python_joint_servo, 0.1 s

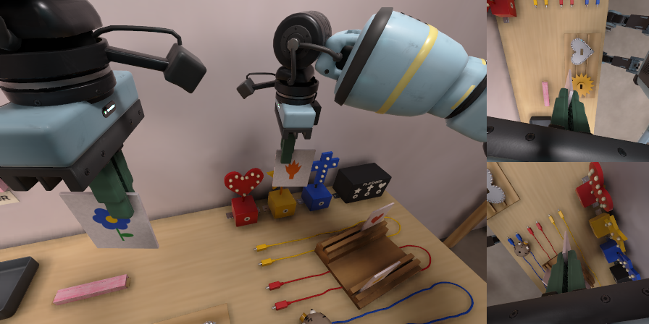R joints 127 20 -85 80 -80 101 -28, 542 -90 1096, 0 0 -100, 100 -1 0, 3. L joints 155 36 -93 117 -51 94 -8, 343 126 1181, 0 2 -100, -100 0 0, 3. Torso joints 431. Base. Camera 188 -1 1354, 79 -1 -61, -1 -100 0
right.servo_j([2.211, 0.352, -1.483, 1.392, -1.391, 1.768, -0.495])
right.gripper.move(0.003)
left.servo_j([2.705, 0.623, -1.632, 2.047, -0.893, 1.642, -0.148])
left.gripper.move(0.003)
torso.move(0.431)
base.move(0.000, 0.000, 0.000)

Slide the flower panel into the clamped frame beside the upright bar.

right.servo_j([2.211, 0.351, -1.483, 1.390, -1.391, 1.768, -0.496])
right.gripper.move(0.000)
left.servo_j([2.705, 0.622, -1.632, 2.046, -0.893, 1.642, -0.148])
left.gripper.move(0.000)
base.move(-0.005, 0.033, 0.009)
